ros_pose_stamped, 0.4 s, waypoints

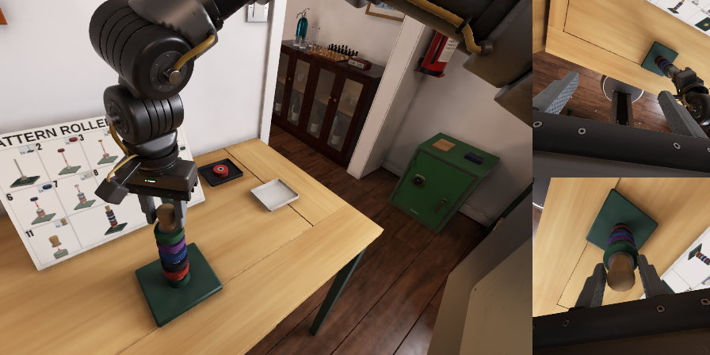R 519 -64 219, 0 0 -100, 82 57 0, 42. L 571 158 513, 0 0 -100, 0 -100 0, 110. Camera 205 89 582, 45 -64 -62, -76 -64 11
right_pose: {position: {x: 0.5188, y: -0.0640, z: 0.2187}, orientation: {x: 0.461, y: 0.887, z: 0.001, w: 0.001}}
right_gripper: {position: 0.0422}
left_pose: {position: {x: 0.5708, y: 0.1584, z: 0.5130}, orientation: {x: 1.000, y: 0.000, z: -0.001, w: 0.000}}
left_gripper: {position: 0.1100}

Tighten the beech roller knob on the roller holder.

right_pose: {position: {x: 0.5184, y: -0.0647, z: 0.2183}, orientation: {x: 0.219, y: 0.976, z: 0.000, w: 0.001}}
right_gripper: {position: 0.0022}
left_pose: {position: {x: 0.5708, y: 0.1583, z: 0.5130}, orientation: {x: 1.000, y: 0.001, z: -0.001, w: 0.000}}
